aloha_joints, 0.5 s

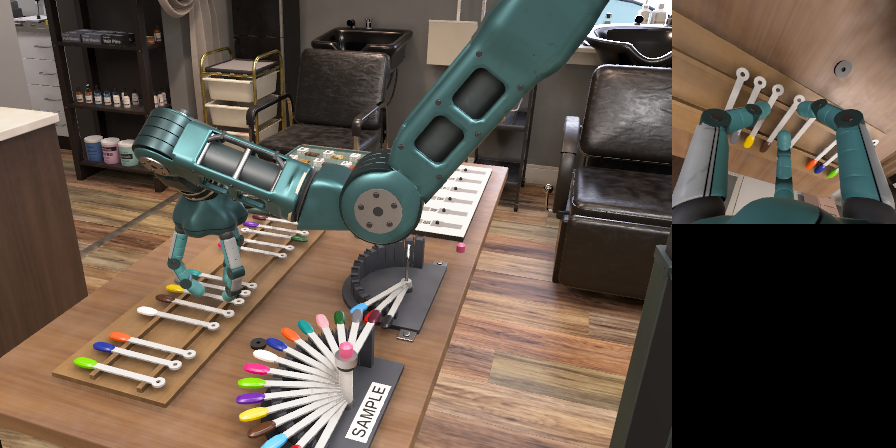R joints 2 28 80 -43 -110 -96, 511 -84 955, -3 0 -100, 18 98 0, 38, tips 0 -27 152, 23 14 152, -24 14 153. Torso joints 790. Base. Camera 208 641 1401, 16 -90 -42, -98 -18 0
[0.034, 0.484, 1.397, -0.742, -1.921, -1.680, 0.26, 0.000, -0.027, 0.152, 0.023, 0.014, 0.152, -0.024, 0.014, 0.153, 0.790, 0.000, 0.000, 0.000]

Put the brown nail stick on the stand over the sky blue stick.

[0.005, 0.576, 1.182, -0.718, -1.845, -1.547, 0.26, 0.000, -0.027, 0.152, 0.023, 0.014, 0.152, -0.024, 0.014, 0.153, 0.790, 0.000, 0.000, 0.000]
